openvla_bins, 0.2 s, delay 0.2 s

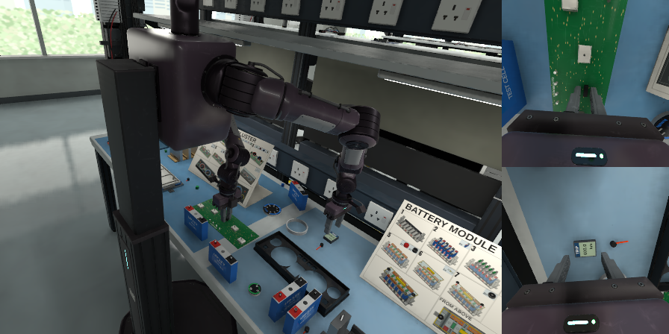R 318 234 1110, -9 87 48, -77 25 -59, 60. L -101 207 1167, -9 88 47, 73 -27 63, 18. Base. Camera 764, 9 -87 -48

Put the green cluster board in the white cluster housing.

128 128 128 128 128 128 139 128 127 128 128 128 128 0 128 128 128
